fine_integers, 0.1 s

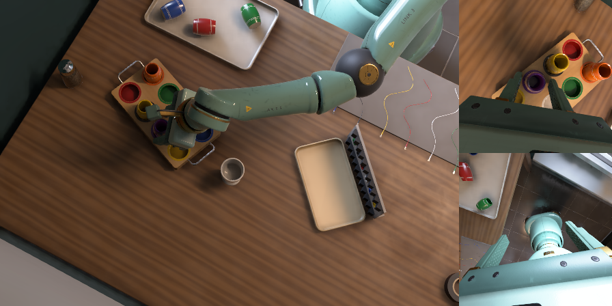R 412 17 230, 0 0 -100, 0 -100 0, 110. L 709 446 46, 47 -17 -86, -33 -94 0, 52. Camera 680 843 1324, -8 -24 -97, -99 16 4
41202,1675,22968,31411,-4,-29,11000,70889,44581,4604,29062,-4977,7849,5174

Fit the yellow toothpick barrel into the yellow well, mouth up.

41207,1677,22972,31412,-3,-15,11000,71108,44181,6944,29061,-4986,7825,5174
